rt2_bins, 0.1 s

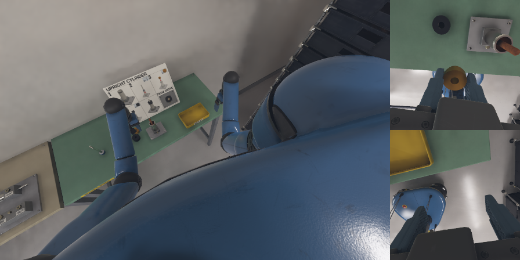R 447 -454 1029, 0 0 -100, 0 -100 0, 94. L 547 85 1057, 0 0 -100, -7 -100 0, 36. Base. Camera 83 -30 1750, 38 -23 -90, -51 -86 0

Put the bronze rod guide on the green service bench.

0 128 128 128 128 128 128 0 125 134 112 128 128 128 254 128 128 128
